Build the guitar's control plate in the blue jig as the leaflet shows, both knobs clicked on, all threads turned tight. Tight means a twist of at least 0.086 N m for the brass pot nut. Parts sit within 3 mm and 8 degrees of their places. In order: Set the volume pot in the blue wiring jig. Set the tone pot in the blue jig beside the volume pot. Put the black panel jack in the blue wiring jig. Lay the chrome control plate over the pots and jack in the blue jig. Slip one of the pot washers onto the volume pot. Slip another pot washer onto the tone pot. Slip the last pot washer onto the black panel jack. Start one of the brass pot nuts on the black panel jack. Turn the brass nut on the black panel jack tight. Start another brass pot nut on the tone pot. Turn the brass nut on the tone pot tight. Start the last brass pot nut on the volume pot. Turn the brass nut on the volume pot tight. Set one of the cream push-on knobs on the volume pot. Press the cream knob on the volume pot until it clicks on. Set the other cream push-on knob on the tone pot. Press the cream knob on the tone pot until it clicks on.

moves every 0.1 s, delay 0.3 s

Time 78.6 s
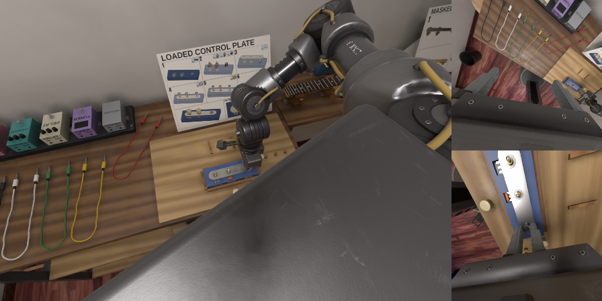C560 R517671335500600500473500596016e559570368 L370564303500600500581500558110e382488241 E464560

hold
hold
hold
R501502499498500506500
R501504500497500511500
R502504500497500510500
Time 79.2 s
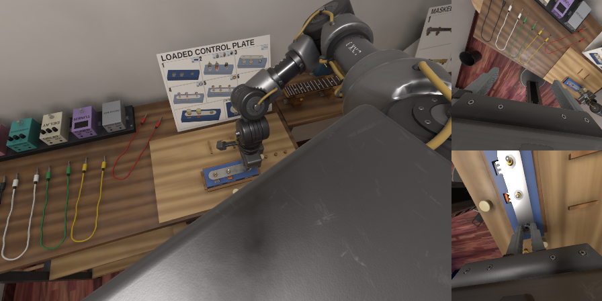C560 R517672335500600500473500596016e559571368 L370564303500600500581500558110e381488241 E464560

R502503501498500506500
R500502500499500503500
hold
R498501500
R498501500
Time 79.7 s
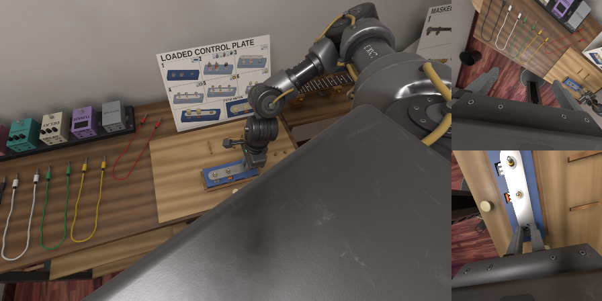C560 R517673335487599496473500596016e572572365 L370563303500600500581500558110e381488241 E464560

R499501499501500499500
R500500499501500498500
R500500499501500497500
R499500500501500496505
hold
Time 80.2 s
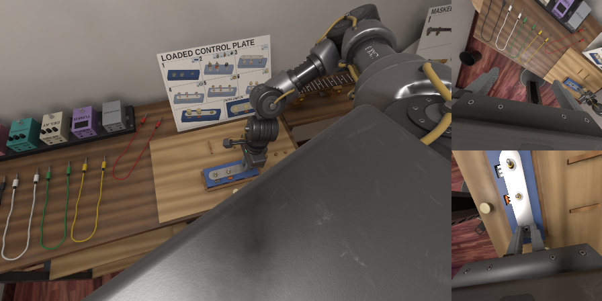C560 R517674334488599497473500596016e570572365 L370564303500600500581500558110e381488241 E464560

hold
R501500500
hold
hold
hold
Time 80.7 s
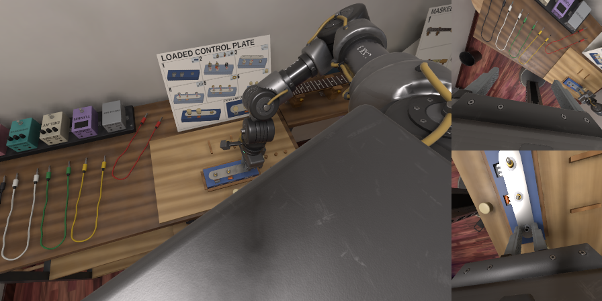C560 R517674334492600498473500596021e567572366 L370564303500600500581500558110e382488241 E464560

hold
hold
hold
R502491500501500495500
R507484500503498492500
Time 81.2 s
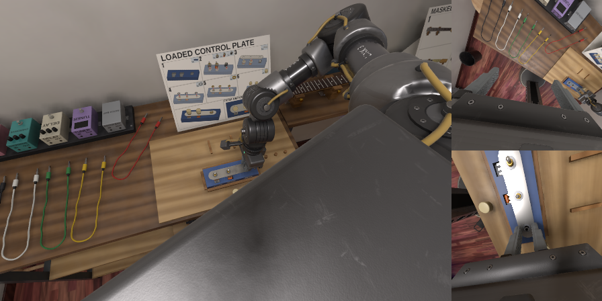C560 R517674334492600498473500596021e567572366 L370564303500600500581500558110e382488241 E464560

R518486501503489493500
R531495500501480497500
R540501500500476499500
R543504501500476500500e545493491
R539508501500477500500
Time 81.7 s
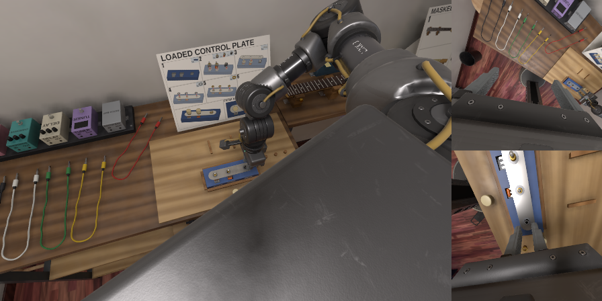C560 R521669335499600500467500594021e563569367 L370564303500600500581500558110e382488241 E464560

R531511501500481500500
R518512500500488500500
R506511500
R501508500500499500500
R500503500
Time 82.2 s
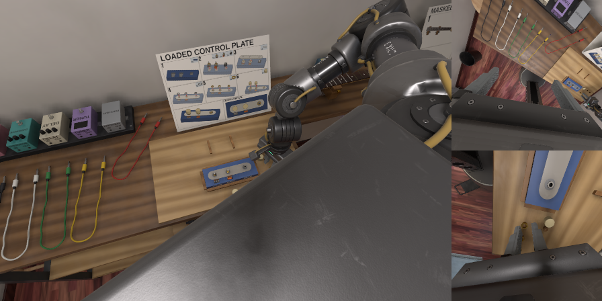C560 R540672335500600500432500573021e583567362 L370563303500600500581500558110e381488241 E464560

hold
hold
hold
hold
hold
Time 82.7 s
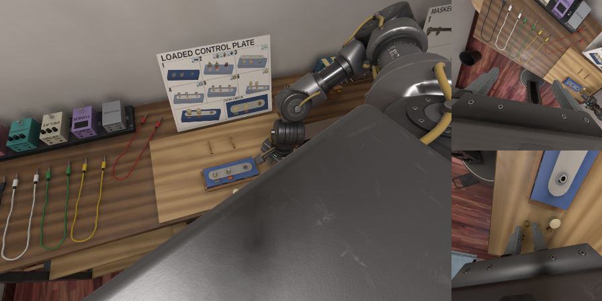C560 R542676335500600500429500570021e586569361 L370564303500600500581500558110e381488241 E464560

hold
R499505499500501500500
R499509499500502500500
R499509500
R499507500
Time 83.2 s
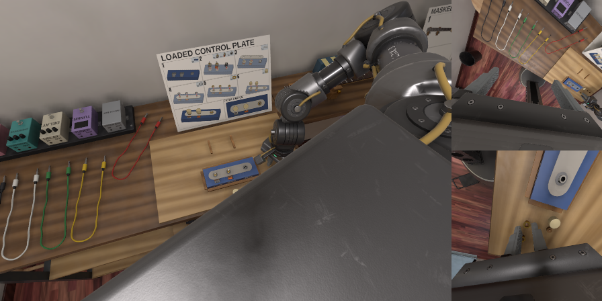C560 R542676335500600500429500570021e586569361 L370564303500600500581500558110e382488241 E464560

hold
R500501500
hold
R500500500500500500479
hold
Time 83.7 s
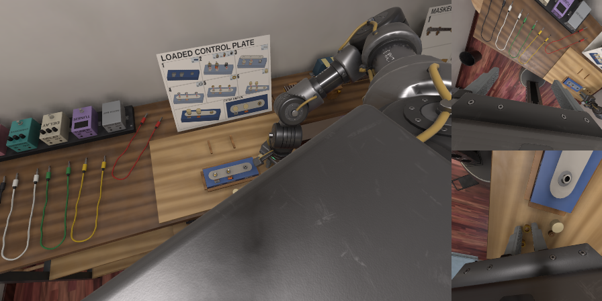C560 R542679335500600500430500571021e585572361 L370564303500600500581500558110e381488241 E464560

hold
hold
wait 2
R500491500500500500505
R500482500500498500500
R498479499500488500500
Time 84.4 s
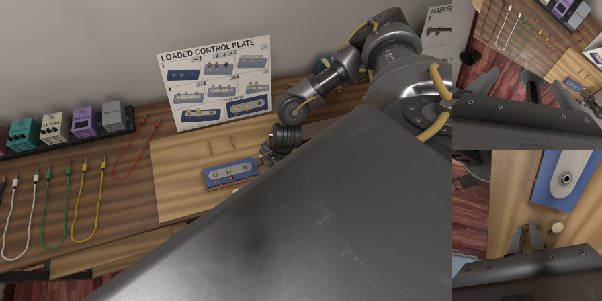C560 R542680335500600500430500571014e585572361 L370564303500600500581500558110e381488241 E464560

R495481499500477500500
R493488500500467500500e489492505
R491495500500462500500
R491498500500460500500
R491499500500460500500
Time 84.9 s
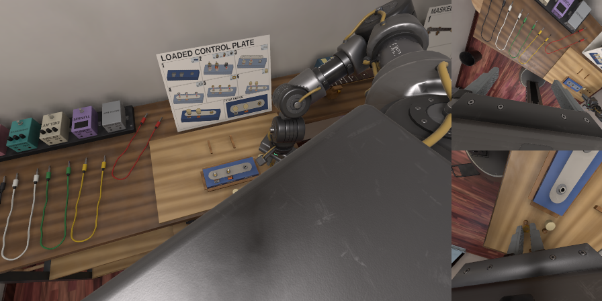C560 R540671335500600500412500547014e584567362 L370564303500600500581500558110e381488241 E464560

R491499500500459500500
R491499500500459500500
R491499500500460500500e486499504
R491499500500460500500e485498504
R491499500500459500500e486498504
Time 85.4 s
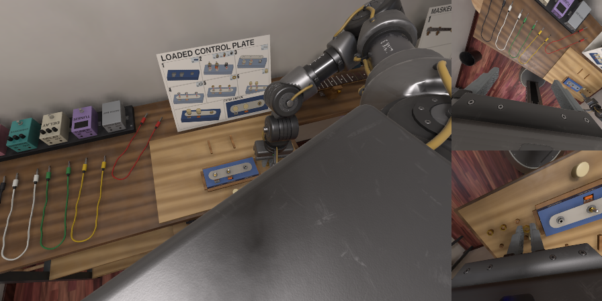C560 R535670335500600500404500474014e578567364 L370564303500600500581500558110e381488241 E464560

R491499500500459500500
R491499500500460500500
R491499500500460500500
R491499499500459500500e493504501
R491499499500459500500e496505501
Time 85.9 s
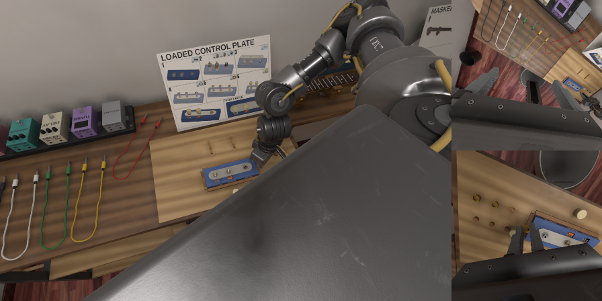C560 R531669335500600500441500419014e573566366 L370564303500600500581500558110e382488241 E464560

R491499500500460500500
R491499500500460500500
R491498500500459500500
R491498500500459500500
R491499499500459500500
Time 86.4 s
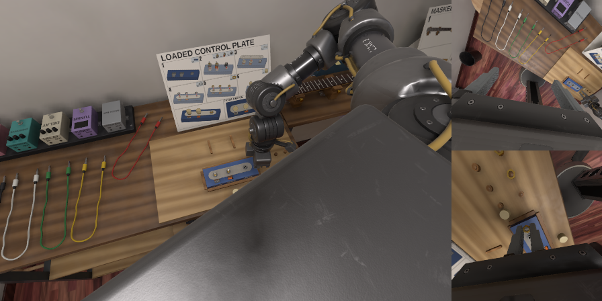C560 R526669335500600500512500401014e568568367 L370564303500600500581500558110e381488241 E464560

R491499499500459500500e487497503
R491499500500460500500e487496503
R491499500500460500500e488497502
R492500500500462500500e489498501
R493502500500467500500
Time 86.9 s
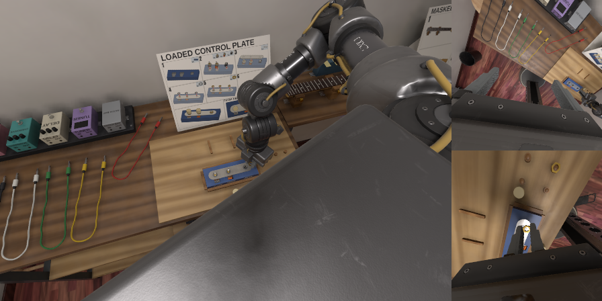C560 R521668335500600500577500436014e562567368 L370563303500600500581500558110e381488241 E464560

R496506500500479500500
R499510500500491500500
R500508500500497500500
hold
hold
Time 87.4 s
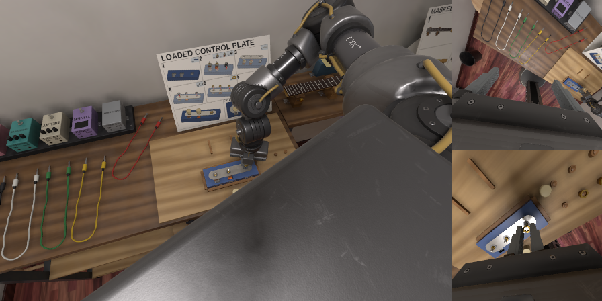C560 R518671335500600500599500486014e557568368 L370564303500600500581500558110e382488241 E464560

hold
hold
hold
R500500500
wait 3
R499503500
R499507500
R500507500
R501504500
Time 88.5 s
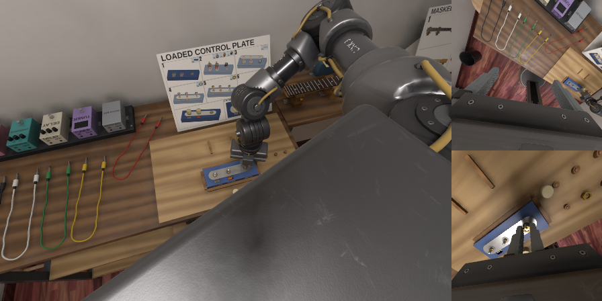C560 R517672335500600500599500487014e557569368 L370564303500600500581500558110e381488241 E464560

R500503500
hold
hold
R501503500500523500500
R501503501500547500500
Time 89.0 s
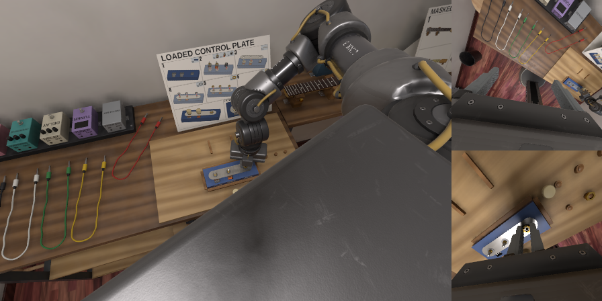C560 R517674335500600500599500487014e557570368 L370564303500600500581500558110e381488241 E464560

R500503500500558500500
R499503500500558500500e503505499
R499501499500558501500
R500501499500558501500
R501501499500558500500e504504498
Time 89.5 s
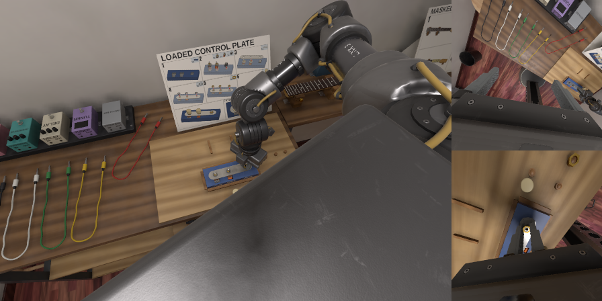C560 R517674335501600500563500422014e558572367 L370564303500600500581500558110e381488241 E464560

R501500500500558500500
R500500500500558500500
R500501500500558500500
R499501500500558500500e500503499
R499500500500557500500
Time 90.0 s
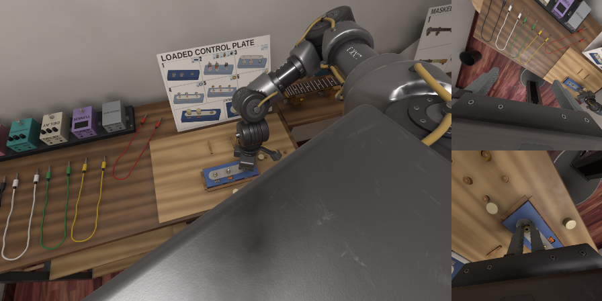C560 R518674335500600500462500407014e561574366 L370564303500600500581500558110e381488241 E464560

R499500499500558500500
R499501499500558500500
R500501499500558500500e502503499
R500500500500559500500
R500500501500558500500
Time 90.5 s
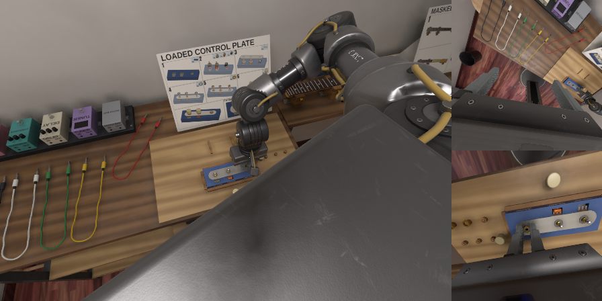C560 R517674334500600500403500477014e562576366 L370564303500600500581500558110e381488241 E464560

R499501501500558500500
R499501501501557500500
R499500500501558500500e499502499
R499500500500558500500
R500501500500558500500
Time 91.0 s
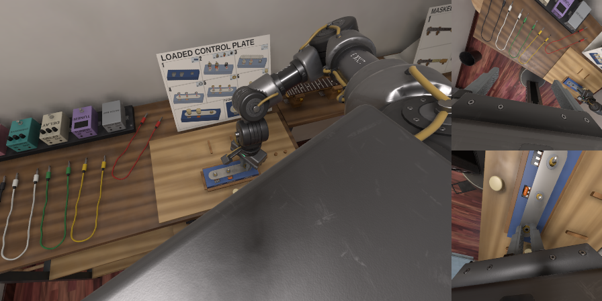C560 R517674335500600500442500581014e564579365 L370563303500600500581500558110e381488241 E464560

R500501500500558500500
R500500500500558500500e503503499
R500500500500558500500
R500501500500554500500
R500501500500534500500
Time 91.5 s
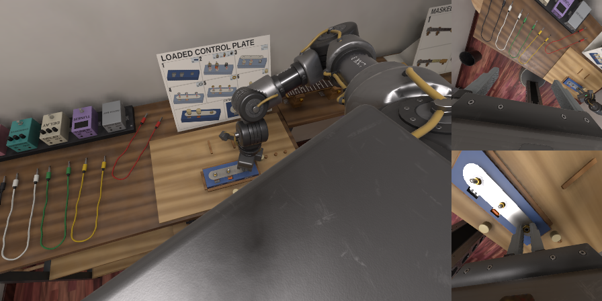C560 R517674335500600500534500594014e565580364 L370564303500600500581500558110e381488241 E464560

R500500500500513500500
hold
hold
R500500500500500500510
R500500500500500500507
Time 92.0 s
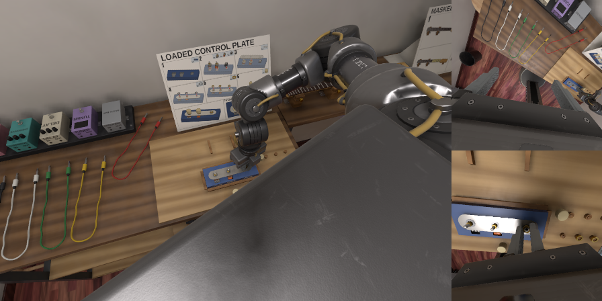C560 R517674335500600500583500556014e566581363 L370563303500600500581500558110e382488241 E464560

hold
hold
R500500500500496500500
R500500499500475500500e498496502
R500500499500454500500
R500500500500443500500
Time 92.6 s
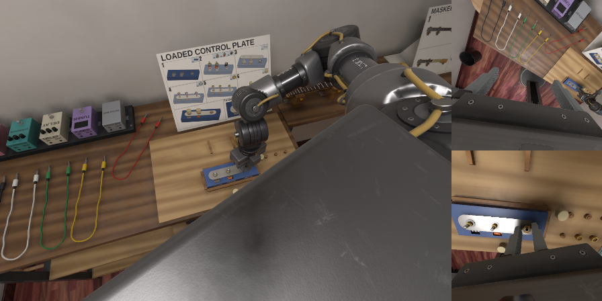C560 R517674335500600500583500556021e566581363 L370563303500600500581500558110e382488241 E464560

R500501500500441500500
R500500500500441500500e498495503
R500500500500441500500
R500500500500441500500
R500500499500441500500
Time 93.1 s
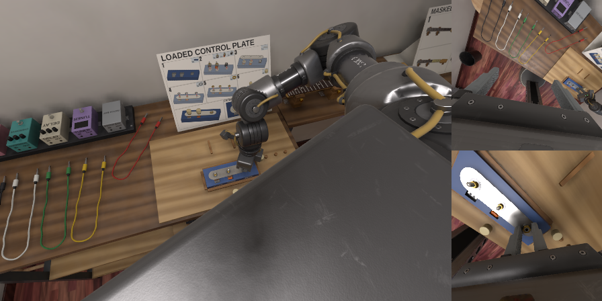C560 R517675335500600500508500600021e564580364 L370564303500600500581500558110e381488241 E464560

R500500500500441500500e497494503
R500500500500440500500
R500499500500440500500
R500500500500440500500
R500500500500441500500e497496502
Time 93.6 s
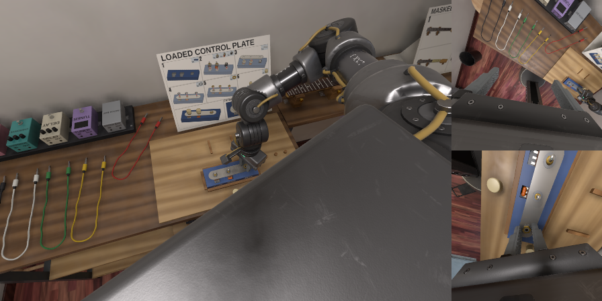C560 R517675335500600500422500563021e563578365 L370564303500600500581500558110e381488241 E464560

R500500500500441500500
R500499500500440500500
R501500500500441500500e496494502
R500500500500441500500
R499500500500441500500
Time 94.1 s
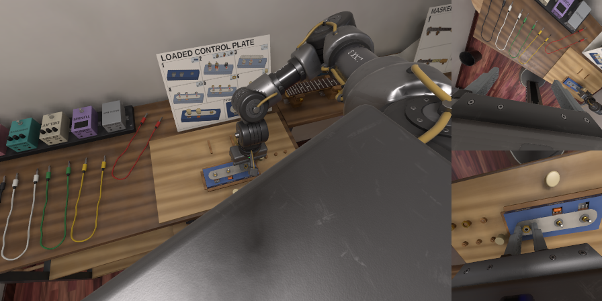C560 R517674335500600500414500449021e561576366 L370564303500600500581500558110e381488241 E464560

R500500499500441500500
R501500500500441500500
R500500500500441500500e496495502
R500500500499441500500
R500500500499440500500
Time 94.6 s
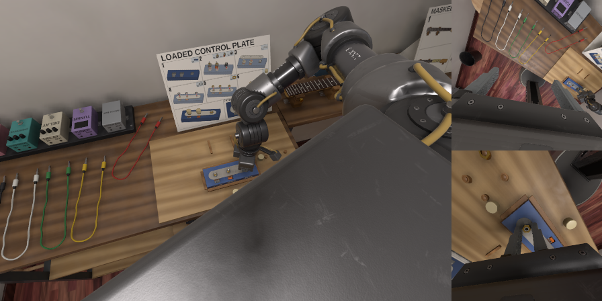C560 R517675335500600500505500400021e560574367 L370564303500600500581500558110e382488241 E464560

R500499500500445500500
R500499500500464500500e495496501
hold
R500500499500498500500
hold
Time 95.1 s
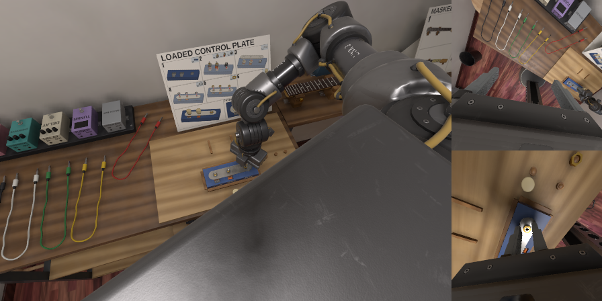C560 R517675335500600500585500447021e558572367 L370564303500600500581500558110e382488241 E464560

hold
R500500500500501500491
hold
R500500500500500500500
hold
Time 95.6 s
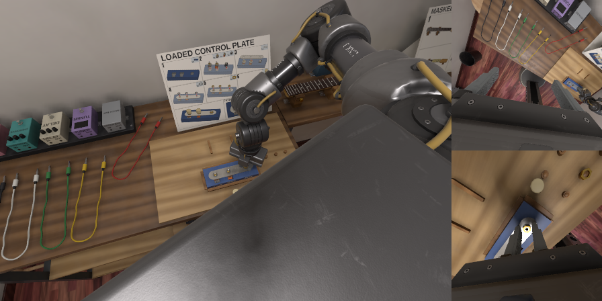C560 R517674335500600500590500457021e557571368 L370564303500600500581500558110e381488241 E464560

R500500500500504500500
R500500500500524500500
R500500500500546500497
R500500500500557500500e503503499
R500500500500559500500
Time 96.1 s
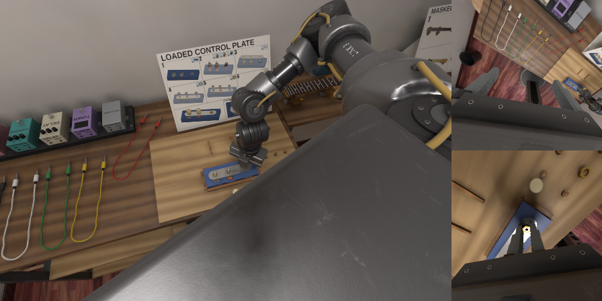C560 R517674335500600500583500445015e558572367 L370564303500600500581500558110e381488241 E464560

R500500500500559500500
R500500500500559500500
R500500500501559500500e502503499
R500500500501559500500
R499500500500559500500
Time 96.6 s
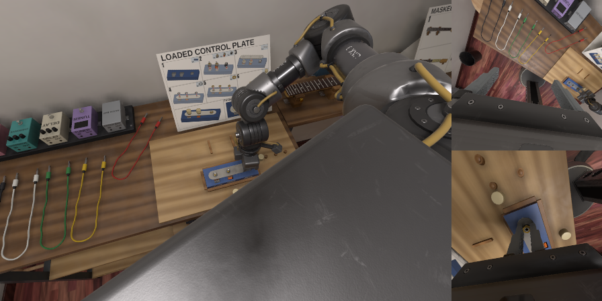C560 R517674335500600500502500400015e560573367 L370564303500600500581500558110e381488241 E464560

R499500500500559500500
R500500500500559500500e501502499
R500500500500559500500
R500500500500559500500
R500500500500559500500
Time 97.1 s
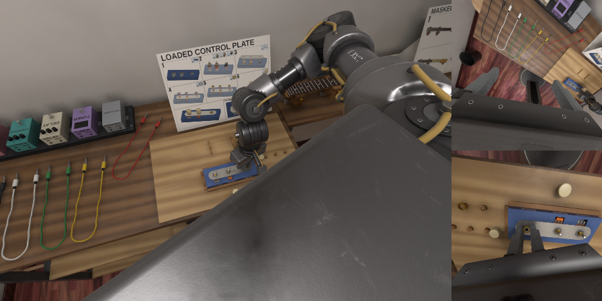C560 R517675335500600500412500452015e561576366 L370564303500600500581500558110e381488241 E464560

R500500500500559500500
R500500500500559500500e501503498
R500500500500559500500
R499500500500559500500
R499500500500560500500
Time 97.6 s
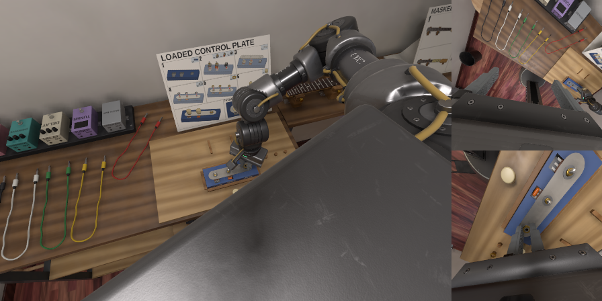C560 R517675335500600500424500565015e564578365 L370563303500600500581500558110e381488241 E464560

R500500500500559500500e500502499
R500500500500559500500
R500500500500559500500
R500500500500559500500
R500500500500556500500
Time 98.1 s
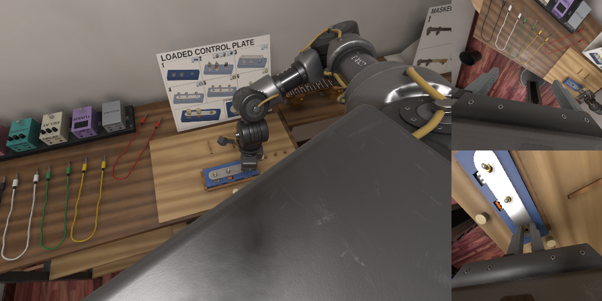C560 R517675335500600500511500599015e565580364 L370563303500600500581500558110e381488241 E464560

R500500500500536500500e499500500
hold
hold
hold
R500500500500500500507
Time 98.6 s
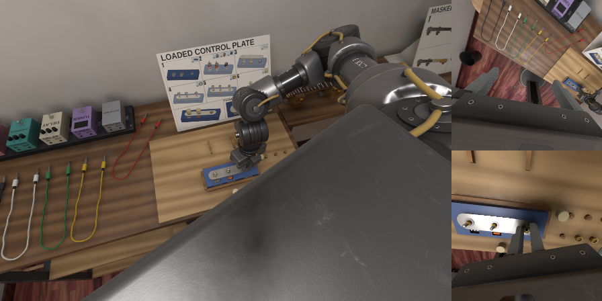C560 R517674335500600500583500556015e565581363 L370563303500600500581500558110e381488241 E464560

hold
hold
hold
R500500499500496500500
R500500499500476500500
R500500500500454500500
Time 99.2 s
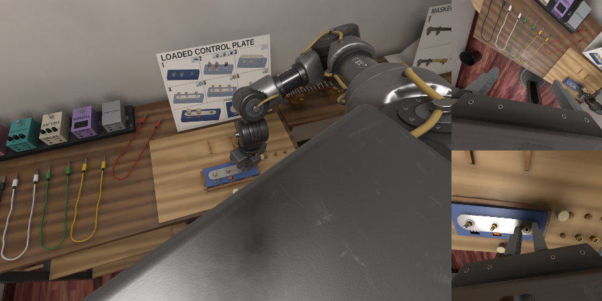C560 R517674335500600500583500556022e565581363 L370563303500600500581500558110e382488241 E464560

R500500500500443500500
R500500500500441500500e497495502
R500500500500441500500
R500499500500441500500
R500500500500441500500
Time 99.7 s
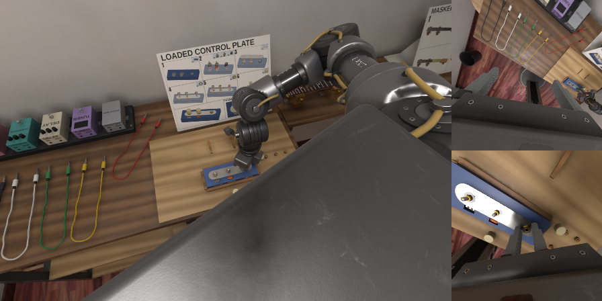C560 R517675335500600500540500592022e565581364 L370563303500600500581500558110e382488241 E464560

R500500500500441500500e496496502
R500500500500440500500
R500499500500440500500
R500499500500441500500e497495502
R500500500500441500500
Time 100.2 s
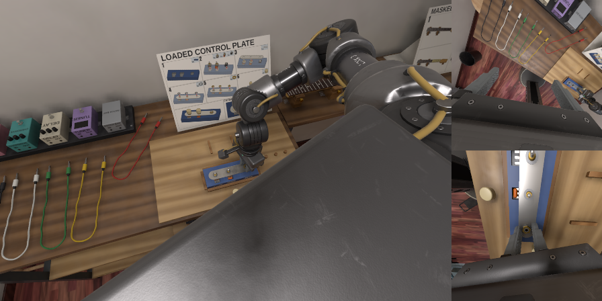C560 R517675335500600500429500571022e563578365 L370564303500600500581500558110e381488241 E464560

R500500500500441500500
R500500500500440500500e497496502
R500500500500441500500
R500500500500441500500
R500500500500441500500e497494503
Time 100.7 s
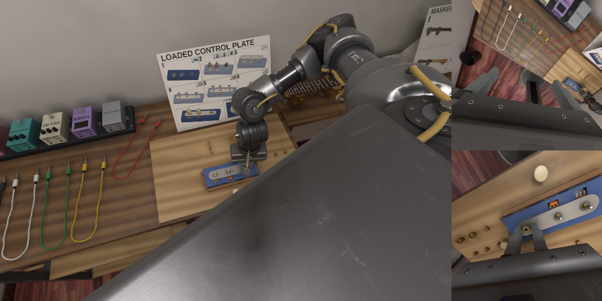C560 R517675335500600500402500480022e562577365 L370564303500600500581500558110e381488241 E464560

R500499500500441500500
R500499499500441500500
R500500499499441500500
R500500500499441500500e497493503
R500500500500441500500
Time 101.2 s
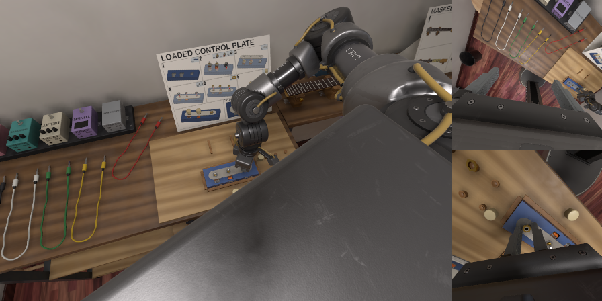C560 R517675335500600500473500404022e560574367 L370564303500600500581500558110e381488241 E464560

R501500500500441500500
R500500500500444500500
R500499500500465500500
hold
R500500500500498500500
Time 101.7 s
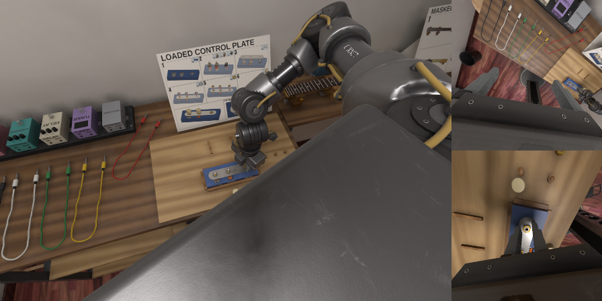C560 R517675335500600500579500439022e558572367 L370564303500600500581500558110e382488241 E464560

hold
hold
R500500499500500500490
hold
hold
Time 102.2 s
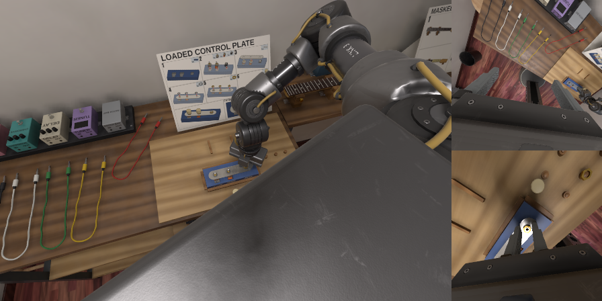C560 R517675335500600500590500457022e558572367 L370564303500600500581500558110e381488241 E464560

hold
R500500500500505500500
R500500500500525500500
R500500500500546500500e502501500
R500500500500557500500
R500500500500559500500
